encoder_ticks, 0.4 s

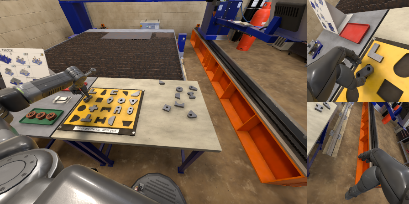R joints 45 114 -37 132 90 -52 33, 331 -399 1063, 0 0 -100, 100 0 0, 96, tips 15 -12 123, 21 106 124, 4 106 125, -13 107 122, -28 104 102. L joints 71 84 -79 87 51 -76 88, 407 650 916, 0 0 -100, -23 -97 0, 37, tips 15 -21 124, 24 -73 125, 6 -73 125, -10 -40 66, -21 -39 60. Torso joints 299. Base. Head 20 45. Camera 83 29 1390, 64 24 -73, 34 -94 -1
2560,3349,1626,3549,3071,1458,2419,96,15,-12,123,21,106,124,4,106,125,-13,107,122,-28,104,102,2861,3005,1145,3041,2624,1183,3047,37,15,-21,124,24,-73,125,6,-73,125,-10,-40,66,-21,-39,60,299,0,0,2048,2276,2559

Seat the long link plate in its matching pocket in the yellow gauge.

2560,3349,1626,3549,3071,1458,2419,96,15,-12,123,21,106,124,4,106,125,-13,107,122,-28,104,102,2836,2992,1133,3029,2613,1203,3091,37,15,-21,124,24,-73,126,6,-73,125,-10,-40,66,-21,-39,59,299,0,0,2048,2276,2559
